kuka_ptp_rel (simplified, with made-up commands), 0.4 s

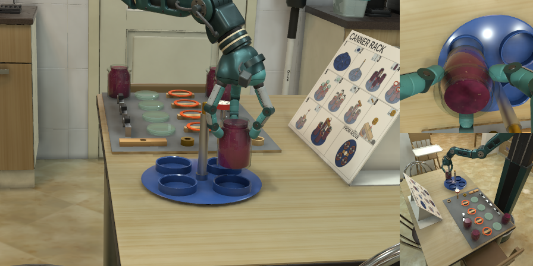R joints 62 34 55 11 -51 164, 355 -476 134, 0 1 -100, -65 76 1, 59, tips 0 -37 151, 33 19 152, -33 19 151. Torso joints 783. Base. Camera -175 -1592 509, 36 88 -30, 93 -36 5

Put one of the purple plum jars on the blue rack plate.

PTP_REL {A1 0.24, A2 0.29, A3 -0.68, A4 0.27, A5 0.32, A6 -0.39}
GRIP(44.1)
